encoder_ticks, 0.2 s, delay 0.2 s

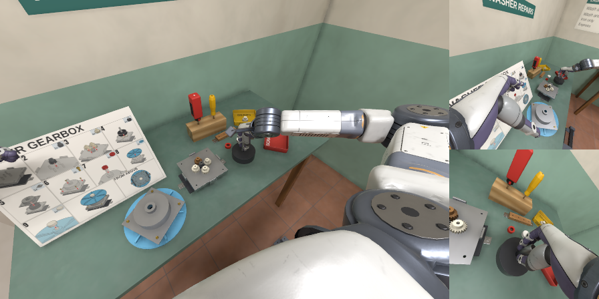R joints 65 74 -80 125 41 -68 73, 492 -324 104, 0 0 -100, 97 -23 0, 7, tips 15 35 124, 24 57 126, 6 59 125, -10 42 56, -22 42 51. L joints 48 71 -28 99 127 -73 7, 478 279 328, -32 -66 -68, -87 49 -7, 96, tips 15 12 123, 21 -106 124, 4 -106 125, -13 -107 122, -28 -104 102. Torso joints 689. Base. Head -28 48. Camera 119 -38 599, 59 -31 -74, -47 -88 0
2789,2894,1139,3466,2518,1271,2880,7,15,35,124,24,57,126,6,59,125,-10,42,56,-22,42,51,2591,2861,1728,3174,3492,1212,2126,96,15,12,123,21,-106,124,4,-106,125,-13,-107,122,-28,-104,102,689,0,0,2048,1729,2595

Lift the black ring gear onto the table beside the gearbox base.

2738,2882,1119,3438,2453,1315,2911,0,16,48,120,23,50,123,6,53,123,-11,43,56,-21,41,51,2591,2861,1728,3174,3492,1212,2126,96,15,12,123,21,-106,124,4,-106,125,-13,-107,122,-28,-104,102,689,0,0,2048,1730,2595
